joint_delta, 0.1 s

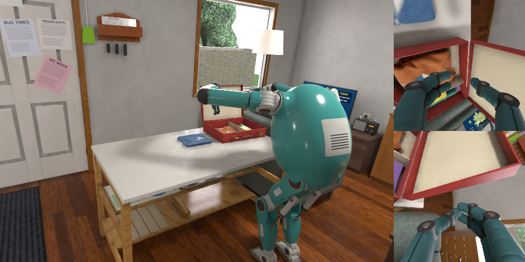R joints 94 43 -45 33 117 -50 -36, 817 -170 244, 58 68 -45, 58 5 82, 0, tips 0 -5 145, 12 5 146, -12 3 146. L joints 81 80 -54 104 -97 54 40, 612 250 197, 49 -32 -81, 86 0 52, 35, tips 0 29 145, 12 -23 146, -12 -23 146. Torso joints 407. Base. Camera -975 1093 684, 86 -38 -34, -39 -92 6

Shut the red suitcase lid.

Rt500503499i500499500m500498499 L476517519475535452433492t500495500i500504500m500505500 B500500500
